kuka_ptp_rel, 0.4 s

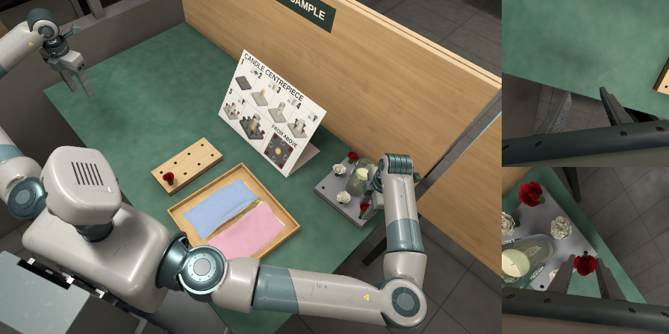R joints 91 80 -84 98 -89 97 -92, 504 -583 94, 0 1 -100, -94 -33 0, 43. L joints 108 72 -82 107 -77 112 -142, 487 471 239, 0 0 -100, 0 -100 0, 61. Torso joints 592. Base. Camera -76 -408 1078, 50 20 -84, 39 -92 1

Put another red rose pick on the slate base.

R: PTP_REL {A1 -1.00, A2 0.18, A3 -0.31, A4 0.27, A5 -0.32, A6 -1.27, A7 0.05}
R: GRIP(40.8)
